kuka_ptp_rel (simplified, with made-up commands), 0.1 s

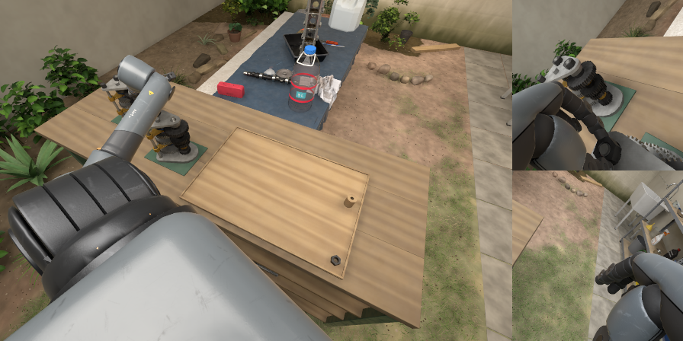R joints 5 136 -28 134 69 -17 63, 487 -381 331, 0 0 -100, 100 0 0, 96, tips 17 -13 122, 29 106 123, 6 107 125, -18 107 121. L joints -15 45 33 91 17 -78 55, 322 755 208, 0 1 -100, -17 -99 -1, 9, tips 14 -28 123, 25 -61 123, 6 -45 63, -13 -42 57. Torso joints 815. Base. Head 43 54. Camera 104 49 721, 43 40 -81, 68 -73 0

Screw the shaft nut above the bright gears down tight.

R: PTP_REL {A1 0.06, A2 0.02, A3 -0.03, A4 0.06, A5 -0.07, A6 -0.03, A7 0.08}
L: PTP_REL {A1 -1.14, A2 0.14, A3 0.81, A4 0.27, A5 2.56, A6 2.40, A7 -4.11}
L: GRIP(0.0)
